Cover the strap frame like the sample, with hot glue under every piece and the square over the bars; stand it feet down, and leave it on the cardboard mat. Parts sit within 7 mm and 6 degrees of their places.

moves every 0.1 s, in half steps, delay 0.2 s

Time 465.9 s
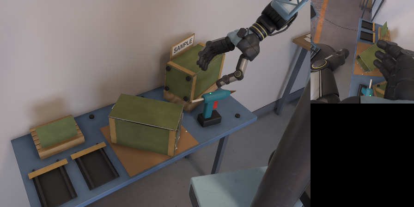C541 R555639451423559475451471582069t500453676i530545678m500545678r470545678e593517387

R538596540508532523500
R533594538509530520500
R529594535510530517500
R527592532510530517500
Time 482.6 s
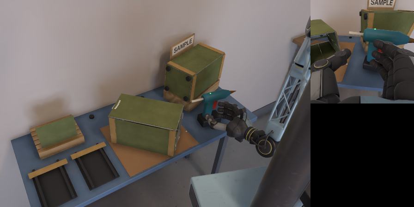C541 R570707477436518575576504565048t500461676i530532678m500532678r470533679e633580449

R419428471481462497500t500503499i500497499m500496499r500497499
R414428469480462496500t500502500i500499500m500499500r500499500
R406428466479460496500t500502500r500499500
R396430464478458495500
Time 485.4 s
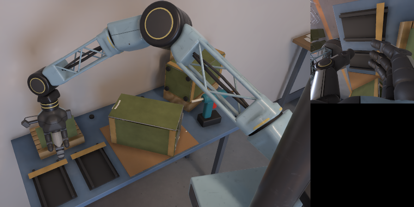C541 R409713422507598483456519588039t500468676i530530678m500530678r470530678e501591420

R452552502515488518500
R479528507506494513500
hold
hold
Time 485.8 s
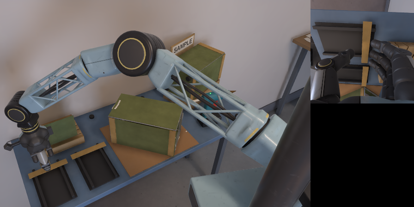C541 R395727422503600499448503585039t500468676i530530678m500530678r470530678e493598412

R503498501501500502500
hold
R503504501t500502500i500498500m500498500r500498500
R502526504502502499500t500503499i500498499
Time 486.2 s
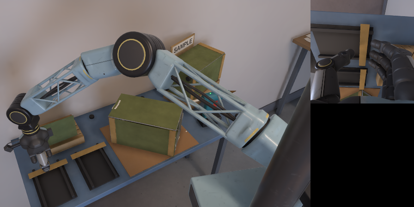C541 R394728422500600500447500585039t500468676i530530678m500530678r470530678e493598412

R501546506503502501500t500506498i500496499m500497499r500497499
R500546504t500501500i500499500m500499500r500499500
R502532504
R501520502
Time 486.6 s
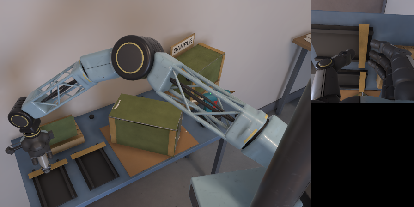C541 R395734423500600501448499585033t500471675i530527678m500528678r470527678e491602412

R500516500t500501500i500498500m500499500r500498500
R500510500t500505500i500495500m500495500r500495500
Rr500495500
R502500499t500505500i500495500m500495500r500495500
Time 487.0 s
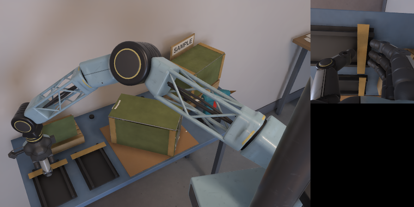C541 R394739423500600501448499585034t500470676i530527678m500528678r470527678e490604412

Rt500505500i500495500m500495500r500495500
Rt500501500i500495500m500495500r500495500
Ri500499500m500499500r500499500
Rt500504499i500499499r500499499
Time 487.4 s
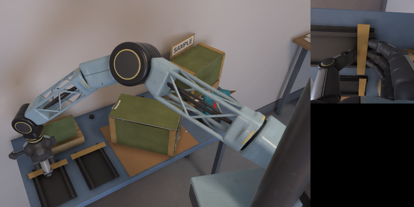C541 R395739423499600501448499585023t500475676i530522678m500522678r470522678e490605412

Rt500508498i500498499m500499499r500498499
Rt500509497i500497499m500497499r500496499
Ri500496499r500496499
R500494500i500495499m500496499r500495499
R500476500t500508498
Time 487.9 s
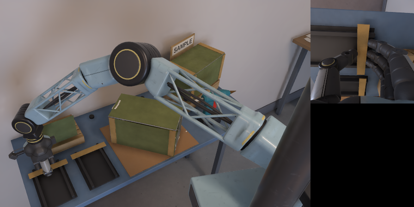C541 R395739423499600501448499585022t500476676i530521678m500522678r470521678e490605412

R502458499503498503500e510468502
R511454500519490509500e520436495
R517460499534482517500e524414485
R522462495540476521500e517402459
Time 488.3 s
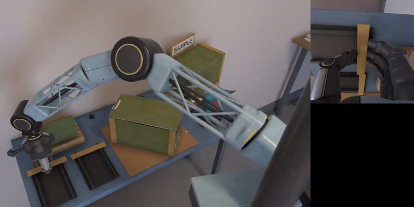C541 R395733423498600504447496585022t500476676i530521678m500521678r470521679e492601412

R533462496541476517500e505398428
R548458498540476511500e498400404
R554454502540476506500
R572440505541476499500
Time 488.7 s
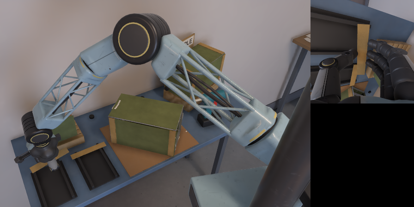C541 R400725423482594530436465569022t500476676i530521678m500521678r470521679e495581404

R593422506544474491500
R607404509542474481500
R612392515535478471500
R608390521526484464500
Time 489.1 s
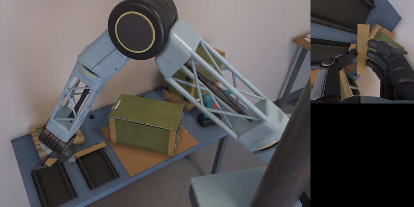C541 R420708425475580555422450538022t500476676i530521678m500521678r470521679e500555376

R602396526517490459500
R591404531510492458500
R578418542503496457500
R571430549497498460500e556468532
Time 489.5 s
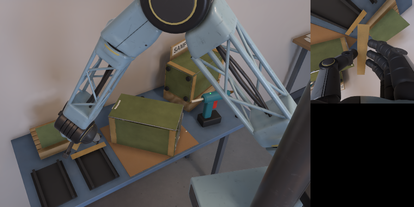C541 R442686430489577563408468522022t500476676i530521678m500521678r470521679e516538372

R563442557491500460500
R559462577483502462500
R554482590476504462500
R545502600470504467500
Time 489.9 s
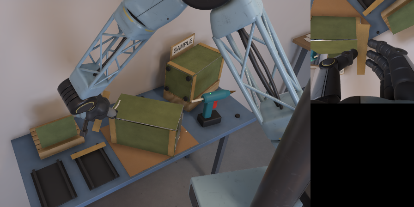C541 R457673443510580559402496521022t500476676i530521678m500521678r470521679e527533380

R536526604466506478500
R531548607463508486500
R524562601459508497500e503568608
R517568591456510509500e503566593
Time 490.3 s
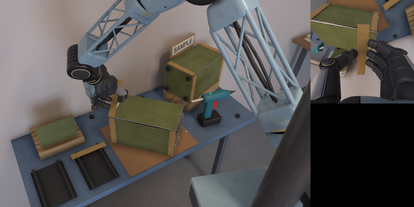C541 R465676461526588541404517523022t500476676i530521678m500521678r470521679e528539395

R512562571454512521500e512556580
R509554555455514531500e527546575
R507534534468512527500e528528553
R505512515
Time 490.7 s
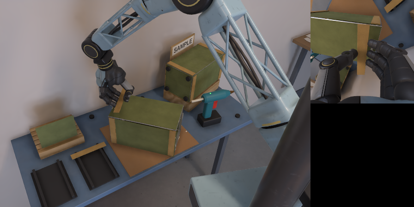C541 R468690478520598507405518524022t500476676i530521678m500521678r470521679e528553416

hold
hold
R481518506
R463532510500498500500
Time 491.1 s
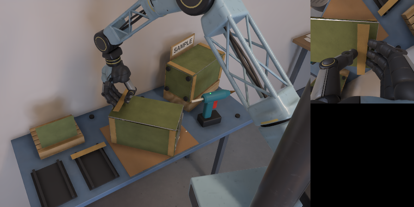C541 R468693481511599497404512526022t500476676i530521678m500521678r470521679e532557423

R468532506
R490516502t500506498i500496499m500497499r500496499
Rt500502500i500499500m500499500r500499500
Rt500499500i500501500m500501500r500501500
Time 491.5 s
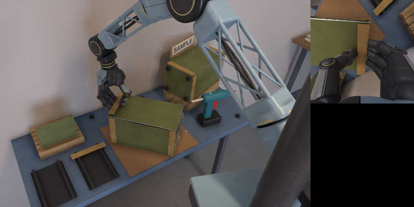C541 R462699483512599497404512525022t500476676i530521678m500521678r470521679e528563425

hold
Rt500499500i500501500m500501500r500501500
Ri500501500m500501500r500501500
Rt500497500i500503500m500503500r500503500
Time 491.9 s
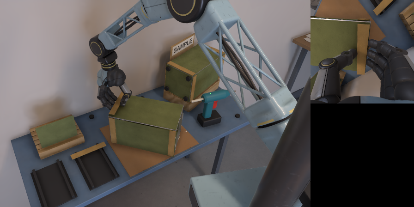C541 R463699483511599497404512525025t500474676i530523679m500523678r470523679e528563425

Rt500493500i500506500m500506500r500507500
Rt500494499r500506499
Rt500497499i500504499r500504499
Rr500501499
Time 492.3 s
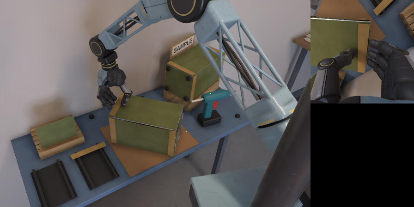C541 R463699483511599497404512525032t500471676i530526679m500526678r470527679e528563425

hold
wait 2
R500478500t500499500i500501500r500501500
R502456499498504501500t500498500i500502500m500502499r500502500
R515438495497526503500t500494500i500505500m500506499r500506500
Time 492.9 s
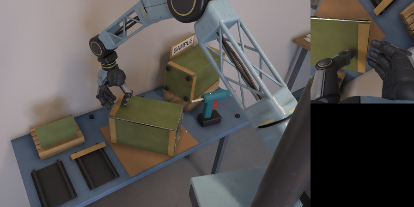C541 R463698483512599497404512525036t500469676i530529678m500529678r470529678e528562424

R533430490497548503500t500491500i500508500m500509500r500508500
R553416485497554508500t500489500i500510500m500511500r500511500
R569408482496550515500t500488500i500511500m500511500r500511500
R583408484496544520500i500508500m500508500
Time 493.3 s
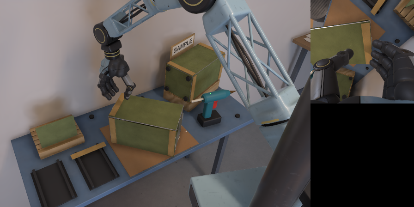C541 R469683481506600493414509551052t500462676i530537678m500537678r470537678e536551419

R588410486496540521500r500505500
R595414486495538524500
R604416488494536527500
R609424493495534528500i500501500e597438432
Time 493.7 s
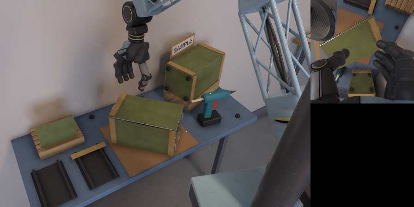C541 R484665478490599492431499572067t500454676i530544678m500544678r470544678e552536411

R604436497495532528500e584448433
R598448498495532528500
R599462501493532529500
R602472502493530529500
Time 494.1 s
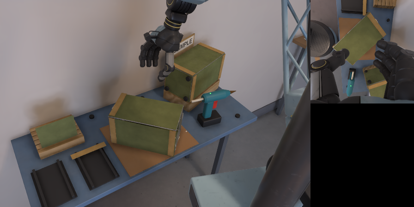C541 R506650476468595495453489588068t500453676i530544678m500544678r470545678e573522397

R600486503494532531500
R598502504494534531500
R601512505494534531500
R604532506495536533500
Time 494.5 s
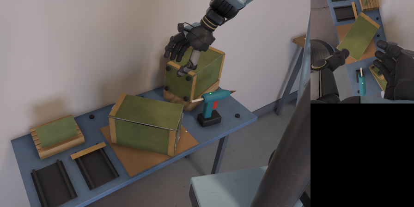C541 R527645477447585502479484596068t500453676i530545678m500544678r470545678e587517387

R605552505496540535500
R603574504497542537500
R596590503496542535500
R581596501498540529500
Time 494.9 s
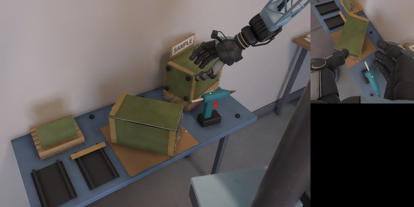C541 R552655479428567520515487598068t500453676i530545678m500544678r470545678e602519392

R565596499501538526500
R554592498501534522500e570564582
R545588497502530519500e562570579
R536582497503528516500e562574575
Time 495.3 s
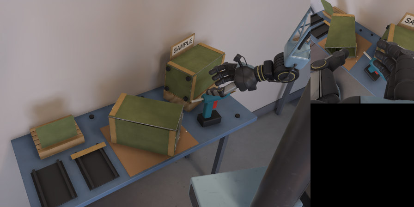C541 R567675479424552540543494590068t500453676i530545678m500544678r470545678e619531409

R531578497504528514500
R527574497506526513500
R523572496506526513500
R521570497506526513500
